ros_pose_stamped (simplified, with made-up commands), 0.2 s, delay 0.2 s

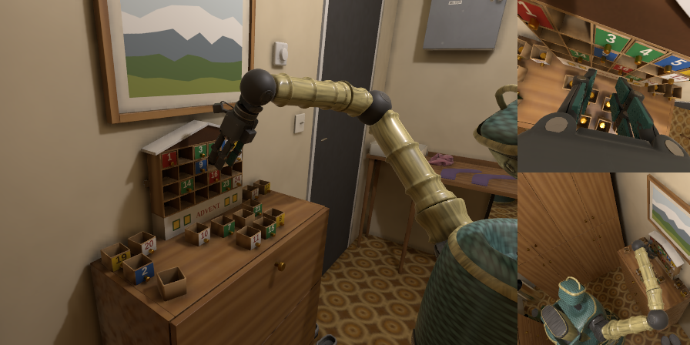R 736 -137 224, 48 -15 -86, -29 -96 0, 35. Camera 367 634 468, 30 -90 -32, -94 -33 3
pose: {position: {x: 0.7363, y: -0.1367, z: 0.2241}, orientation: {x: 0.955, y: -0.140, z: 0.258, w: 0.039}}
gripper: {position: 0.0354}

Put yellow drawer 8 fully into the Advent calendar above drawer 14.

pose: {position: {x: 0.6576, y: -0.1656, z: 0.1675}, orientation: {x: 0.955, y: -0.147, z: 0.254, w: 0.041}}
gripper: {position: 0.0591}
